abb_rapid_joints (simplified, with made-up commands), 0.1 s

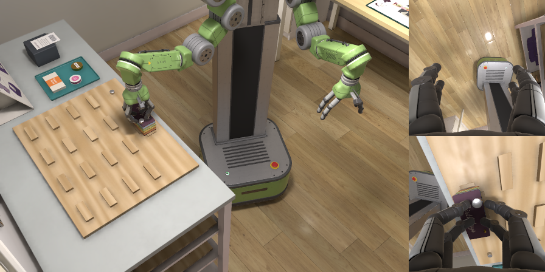R joints 61 -30 73 70 117 151 132, 250 -508 90, 0 0 -100, 23 -97 0, 25, tips 18 -19 146, 18 22 147, -18 14 144, -18 -13 144. L joints 7 -35 70 83 74 -164 157, 394 235 98, 0 0 -100, 0 -100 0, 126, tips 18 74 147, 18 -74 147, -18 -74 147, -18 74 147. Torso joints 706. Base. Camera 1410 -466 1285, -64 11 -76, 20 98 -2
T_ROB_R: MoveAbsJ [61.3,-29.5,73.5,70.1,116.9,151.4,132.3], v10, fine, tool0;
T_ROB_R: g_MoveTo 25.1;
T_ROB_R: Set_thumb [18.4,-19.5,146.4];
T_ROB_R: Set_index [18.4,21.7,146.6];
T_ROB_R: Set_middle [-18.4,13.7,143.7];
T_ROB_R: Set_ring [-18.4,-12.6,143.5];
T_ROB_L: MoveAbsJ [6.8,-35.2,70.5,82.8,74.0,-163.8,157.2], v10, fine, tool0;
T_ROB_L: g_MoveTo 126.1;
T_ROB_L: Set_thumb [18.4,74.0,146.6];
T_ROB_L: Set_index [18.4,-74.1,146.5];
T_ROB_L: Set_middle [-18.4,-74.1,146.5];
T_ROB_L: Set_ring [-18.4,74.1,146.5];
Set_torso [706.3];
Set_base [0.0,0.0,0.0];

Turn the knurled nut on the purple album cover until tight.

T_ROB_R: MoveAbsJ [61.4,-29.7,77.3,64.2,121.2,146.1,110.1], v300, fine, tool0;
T_ROB_R: g_MoveTo 25.5;
T_ROB_R: Set_index [18.4,21.4,146.5];
T_ROB_R: Set_middle [-18.4,19.7,145.7];
T_ROB_R: Set_ring [-18.4,-19.6,145.5];
T_ROB_L: MoveAbsJ [6.8,-34.6,69.2,83.5,74.1,-163.9,157.3], v60, fine, tool0;
Set_torso [708.5];
